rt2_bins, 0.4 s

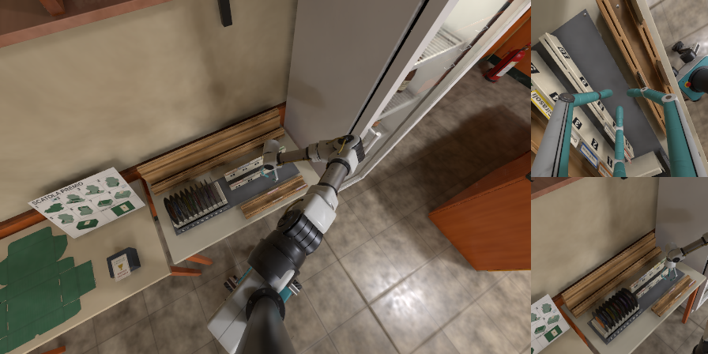R 359 -500 108, -3 0 -100, -19 98 1, 32, tips 0 -22 200, 20 11 199, -19 11 199. Base. Head -49 64. Camera 14 -59 1269, 29 -32 -90, -75 -66 0

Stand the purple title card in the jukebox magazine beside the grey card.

0 64 91 122 127 125 126 208 128 128 128 128 128 128 128 128 128 128 128 128 128 128
